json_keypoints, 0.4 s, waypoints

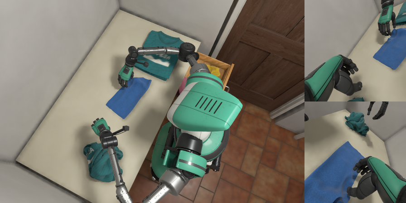R 502 -222 880, -2 -1 -100, 23 97 -1, 52, tips 15 13 124, 21 80 125, 4 80 125, -12 80 122, -28 83 109. L 511 128 989, 13 -9 -99, -76 63 -16, 32, tips 15 -23 124, 21 -70 126, 4 -70 125, -13 -71 121, -28 -73 109. Base. Camera 188 343 2187, 9 -34 -93, -95 -30 2
{"right": {"points": [504.1, -221.1, 1000.2, 493.6, -257.0, 880.6, 510.2, -187.1, 879.8], "thumb": [15.1, 13.4, 124.3], "index": [20.9, 80.1, 125.1], "middle": [4.1, 80.4, 125.2], "ring": [-12.5, 80.2, 121.9], "little": [-27.7, 83.0, 109.4]}, "left": {"points": [495.2, 138.6, 1107.9, 490.7, 144.1, 985.3, 530.7, 111.4, 993.5], "thumb": [15.1, -22.9, 124.3], "index": [21.1, -70.5, 125.5], "middle": [4.0, -70.0, 125.2], "ring": [-12.7, -71.0, 121.4], "little": [-27.7, -73.2, 109.0]}, "base": [0.0, 0.0, 0.000]}

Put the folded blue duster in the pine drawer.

{"right": {"points": [497.5, -191.4, 1006.3, 484.2, -227.6, 887.1, 505.2, -158.6, 885.6], "thumb": [15.0, 12.8, 124.3], "index": [20.8, 80.3, 125.1], "middle": [4.2, 80.5, 125.1], "ring": [-12.4, 80.4, 121.9], "little": [-27.7, 83.2, 109.4]}, "left": {"points": [495.2, 138.6, 1107.9, 490.7, 144.1, 985.2, 530.7, 111.3, 993.5], "thumb": [15.1, -23.4, 124.2], "index": [21.2, -71.1, 125.7], "middle": [4.0, -69.9, 125.3]}, "base": [0.0, -0.1, 0.000]}
